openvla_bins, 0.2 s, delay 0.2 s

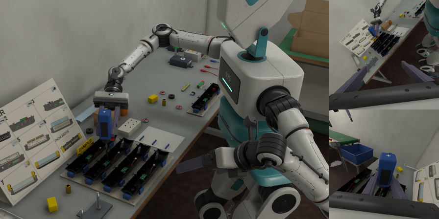R -215 83 1491, -8 84 -54, -100 -6 6, 42. L 100 163 1127, -55 29 79, 83 10 54, 128. Base. Camera 1009, 3 -85 -52

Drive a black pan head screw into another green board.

128 129 128 128 128 128 63 128 128 128 128 128 128 255 128 128 128
